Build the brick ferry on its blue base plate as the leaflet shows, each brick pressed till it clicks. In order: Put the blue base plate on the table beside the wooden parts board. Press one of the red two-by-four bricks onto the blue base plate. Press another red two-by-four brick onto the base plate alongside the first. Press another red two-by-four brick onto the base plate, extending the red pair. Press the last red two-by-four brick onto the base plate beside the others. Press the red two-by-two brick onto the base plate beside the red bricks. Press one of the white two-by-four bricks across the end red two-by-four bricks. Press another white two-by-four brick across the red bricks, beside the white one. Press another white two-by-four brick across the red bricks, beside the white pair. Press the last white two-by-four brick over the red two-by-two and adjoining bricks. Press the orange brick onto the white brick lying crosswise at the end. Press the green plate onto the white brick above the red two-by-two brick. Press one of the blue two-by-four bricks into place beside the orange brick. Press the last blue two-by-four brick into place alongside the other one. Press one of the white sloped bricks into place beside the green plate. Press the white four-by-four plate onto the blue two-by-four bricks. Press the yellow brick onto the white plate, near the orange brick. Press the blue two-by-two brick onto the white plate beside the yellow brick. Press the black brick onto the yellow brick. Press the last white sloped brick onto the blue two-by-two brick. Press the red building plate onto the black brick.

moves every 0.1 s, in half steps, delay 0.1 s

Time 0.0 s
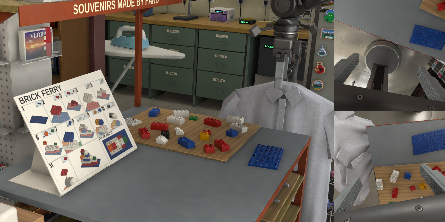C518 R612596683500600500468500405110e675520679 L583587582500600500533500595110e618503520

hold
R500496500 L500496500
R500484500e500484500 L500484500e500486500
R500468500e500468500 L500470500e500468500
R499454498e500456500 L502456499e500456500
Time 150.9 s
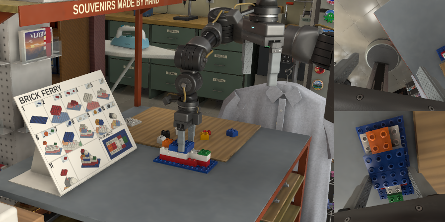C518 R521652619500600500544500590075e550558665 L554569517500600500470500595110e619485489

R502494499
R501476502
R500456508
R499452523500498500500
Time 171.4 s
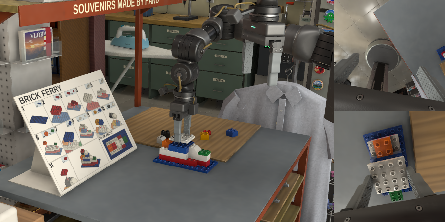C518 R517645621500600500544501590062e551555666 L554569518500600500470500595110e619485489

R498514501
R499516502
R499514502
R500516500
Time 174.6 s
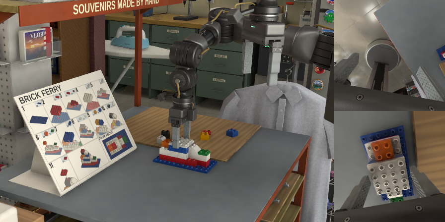C518 R517649621500600500544500590074e550558665 L555569517500600500470500595110e619485489

R500470500
R500476500
hold
hold
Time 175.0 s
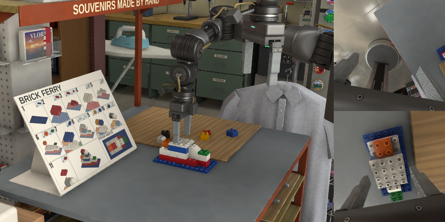C518 R517645621500600500544500590074e551555666 L554569518500600500470500595110e619485489

R502500499500500500460
R500502500500500500460
R500502500500500500460
R500500500500500500460
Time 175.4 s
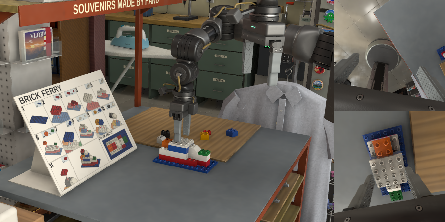C518 R517645621500600500544500590043e551556666 L554569518500600500470500595110e619485489

R500500500500500500466
hold
hold
hold
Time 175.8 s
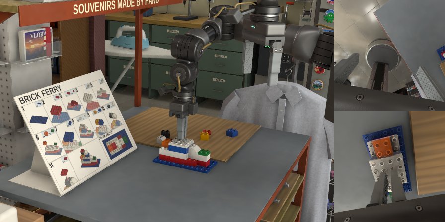C518 R517645621500600500544500590008e551556666 L554569517500600500470500595110e619485489

hold
R501506498
R501510498
R500512500
R500510500e500496500
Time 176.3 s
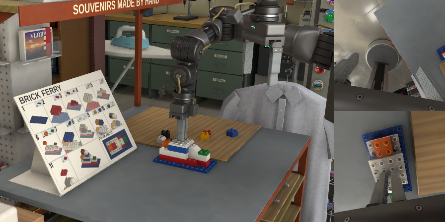C518 R517646621500600500544500590008e551556666 L554569517500600500470500595110e619485489

R500508500
R500508500
R500512500
R500516500
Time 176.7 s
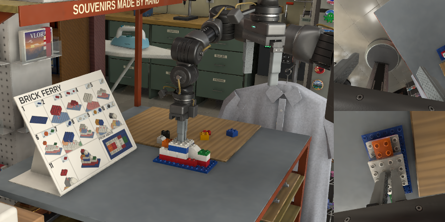C518 R517647621500600500544500590008e551556666 L555569517500600500470500595110e619485489

R500518500
R500522500
R500524500
R500526500
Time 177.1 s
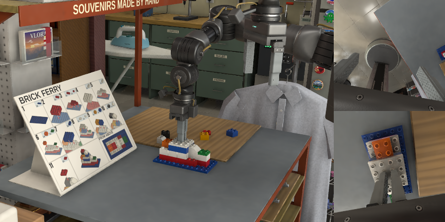C518 R517647621500600500544500590008e551556665 L555569517500600500470500595110e619485489

hold
R500528500
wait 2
R501504502
R504482507500500500540
R509468524500498500540
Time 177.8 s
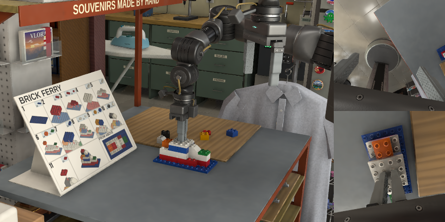C518 R517646621500600500544500590008e551555666 L554569517500600500470500595110e619486489

R521464542500494500540
R534480563500486500531
R539500580500478500500
R541516594500472500500
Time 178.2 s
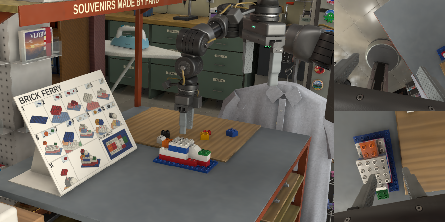C518 R524642635500600500533500594050e560556677 L555569517500600500470500595110e619485489

R543522600500468500500
R545524601500466500500
R547524599500466500500
R546524597500468500500
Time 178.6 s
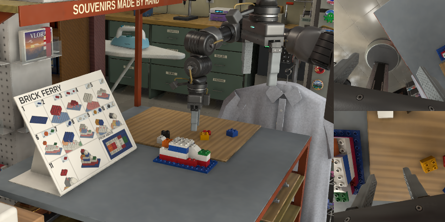C518 R533647656500600499510501600050e576562690 L554569518500600500470500595110e619485489

R544528595502472499500
R535530579502478499500
R527530561502486499500
R516520533
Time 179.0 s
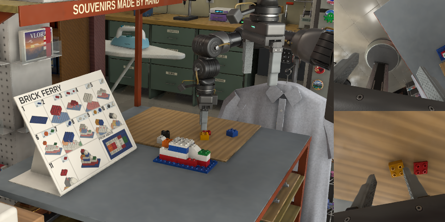C518 R539652670500600500497500600050e590569697 L554569518500600500470500595110e619485489

R507508510500498500500
hold
hold
hold
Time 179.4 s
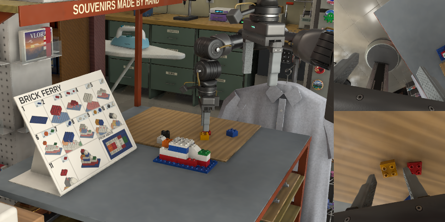C518 R540653671500600500496500600050e591569698 L554569517500600500470500595110e619485489

R500514500
R499528498
R499534498
R500530500
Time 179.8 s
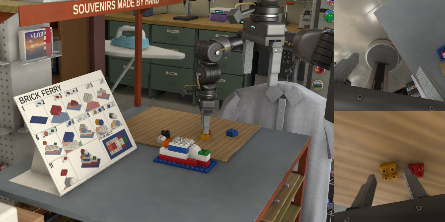C518 R540658671500600500496500600050e590569697 L554569518500600500470500595110e619485489

R500522500
R502514499
R502506499
hold
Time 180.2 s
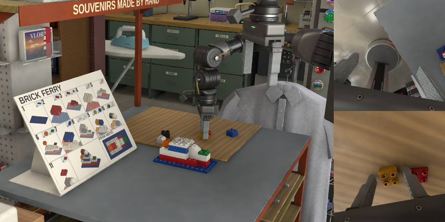C518 R540661671500600500496500600050e589570697 L554569518500600500470500595110e619485489

hold
R500500500500500500467
hold
hold
hold
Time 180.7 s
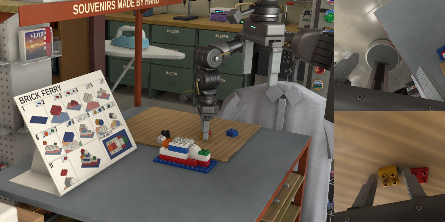C518 R540661671500600500496500600031e590570697 L554569518500600500470500595110e619485489

hold
hold
R499496498
R499478496
R495456489500502500500
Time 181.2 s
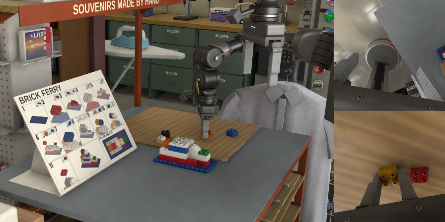C518 R540660671500600500496500600030e590570697 L554569518500600500470500595110e619485489

R485448471500506500500
R474452449500508500500
R462460430502516499500
R454468416502524499500
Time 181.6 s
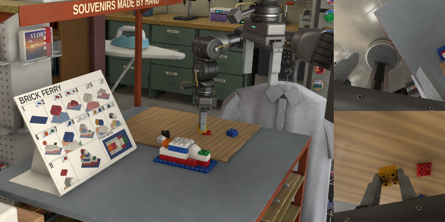C518 R535650662500600500503500600030e583566694 L555569518500600500470500595110e619485489

R449472409500528500500
R451472406498532501500e419464441
R451472408498532501500e425456439
R451472408500532500500
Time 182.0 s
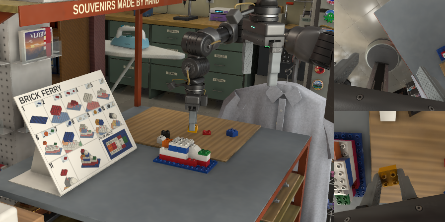C518 R525644643500600500524500597030e567559683 L554569518500600500470500595110e619485489

R451476408500530500500e430462427
R452480412500526500500e438460427
R460492429498518501500
R471504446498512501500
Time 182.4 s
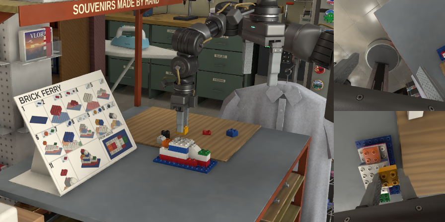C518 R515641626500600500541500591030e554552668 L554569517500600500470500595110e619485489

R487508471
hold
hold
hold
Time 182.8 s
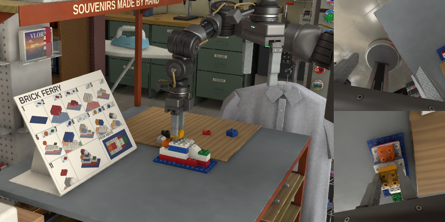C518 R514642622500600500543500590030e551552665 L554569518500600500470500595110e619485489

hold
hold
R500506500
R499512502
R501514502
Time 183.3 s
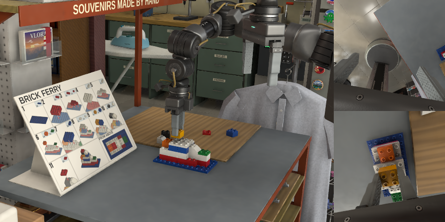C518 R514642622500600500543500590030e551553665 L554569517500600500470500595110e619485489

R500512500
R499514498
R499514498
R500516500
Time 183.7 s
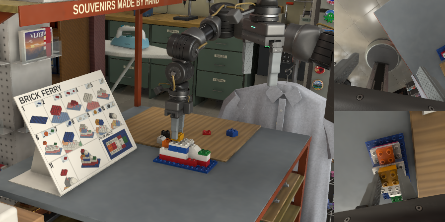C518 R514645622500600500543500590030e551554665 L554569517500600500470500595110e619485489

R500520500
hold
hold
R500508500
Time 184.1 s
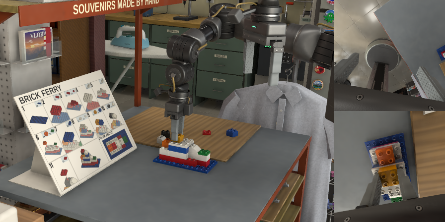C518 R514646622500600500543500590030e550554665 L555569517500600500470500595110e619485489

R500500500500500500513
hold
hold
hold
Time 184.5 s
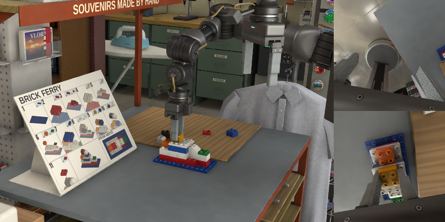C518 R513646622500600500543500590043e551554665 L554569518500600500470500595110e619485489

R502496499
R500480500
R500464500
R500452500
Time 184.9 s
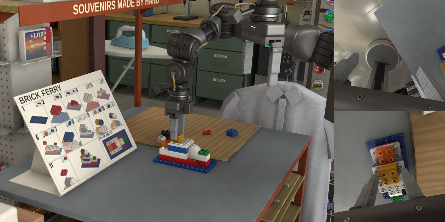C518 R513642622500600500543500590043e551553665 L554569518500600500470500595110e619485489

R502452499
R502468499
hold
R500498500
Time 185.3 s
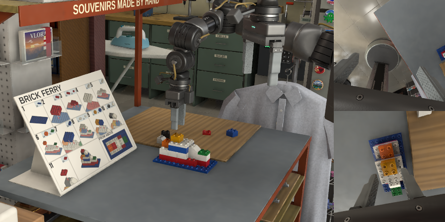C518 R514636622500600500543500590043e552550666 L554569517500600500470500595110e619485489

hold
hold
R500496500e499488496 L502494499e500494500
R500482500e499476496 L502482499e500482500
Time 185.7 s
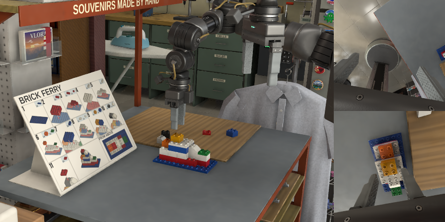C518 R514635622500600500543500590043e552549666 L554569518500600500470500595110e619485489

R500468500e499464498 L500468500e500468500
R502462499e499462498 L500462500e498460501
R502468499e498468499 L500468500e498466501
L502486499
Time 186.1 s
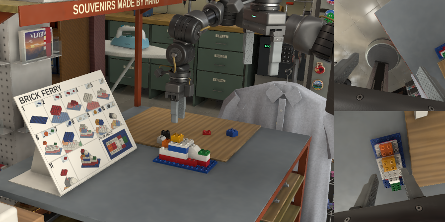C518 R514628622500600500543500590043e552542666 L554562518500600500470500595110e619478489

hold
hold
hold
hold
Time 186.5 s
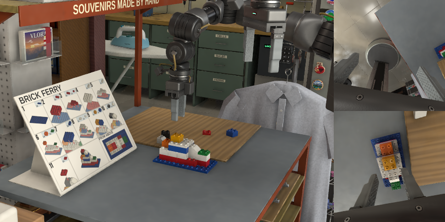C518 R513628622500600500543500590043e552541666 L554562518500600500470500595110e619478489

hold
R521506521500504500508
R541516546502506499500
R561526569502510499500
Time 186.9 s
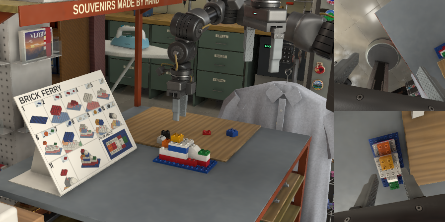C518 R517630626500600500545500589051e555543670 L554562517500600500470500595110e619478489

R570528579500512500500
R575530582500514500500
R574530580500514500500
R574530580500516500500
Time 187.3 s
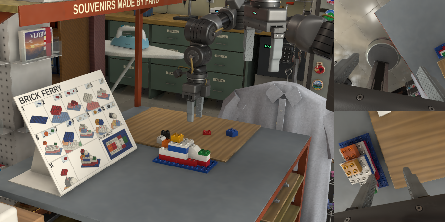C518 R532636643500600500553500585051e570551686 L554562518500600500470500595110e619478489

R568528573500516500500 L499500498
R550520556500512500500
R529512533500508500500
R518506519
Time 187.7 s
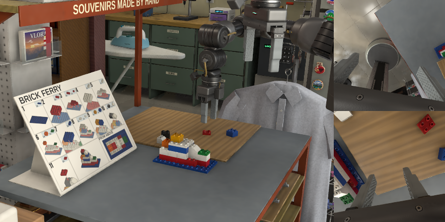C518 R543640654499600500561501580051e584558695 L555562518500600500470500595110e619478489

R515506514501504498500
R515506516
R516506518500504500500
R518508518500504500500
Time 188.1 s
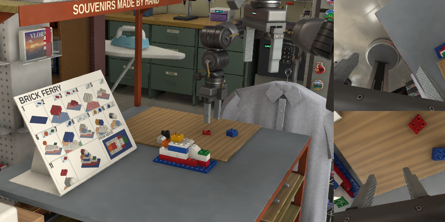C518 R546642658500600500562500578051e589560697 L554562517500600500470500595110e619478489

R518508518500504500500
R525510526500506500500
R544516547500510500500e563508523 Le499500498
R563524569500514500500e588500530
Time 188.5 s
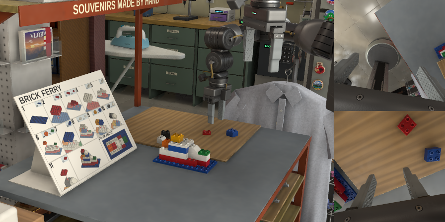C518 R551644663500600499566500575051e596563700 L554562517500600500470500595110e619478489

R579532587502514499500e605486529
R577532588502514501500e599472522 Le498498499
R559534564e567470509
R541532544500506500500e541478504
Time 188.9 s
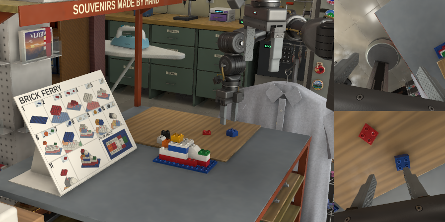C518 R565651679500600500572500569051e614558704 L555562518500600500470500595110e619478488

R518518519
R506506506
hold
hold
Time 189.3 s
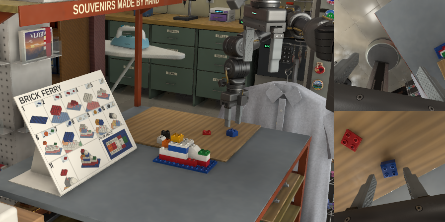C518 R568653682500600500573500568051e617557704 L554562517500600500470500595110e619478488

hold
hold
R499514498
R499528498
